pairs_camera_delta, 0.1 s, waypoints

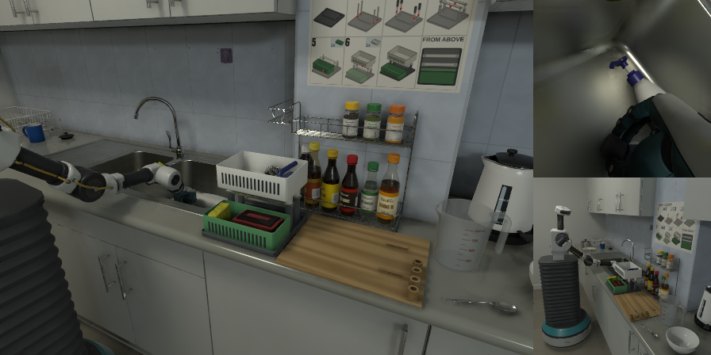R -353 140 1443, 6 93 37, 20 -37 91, 24, tips 15 27 125, 24 66 126, 7 66 125, -10 40 66, -22 40 59. Base. Camera 1376, -1 -92 -38

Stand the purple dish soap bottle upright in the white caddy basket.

position x=+0 y=+0 z=+0 rotation rx=+0.2 ry=+0.6 rz=+0.1 grip=-15 thumb thumb_x=-1 thumb_y=+0 thumb_z=+0 index index_x=+0 index_y=+0 index_z=+0 middle middle_x=+0 middle_y=-5 middle_z=+0 ring ring_x=+0 ring_y=+0 ring_z=-1 little little_x=+0 little_y=+0 little_z=+0 | base forward=+0 left=+0 turn_left=+0.0
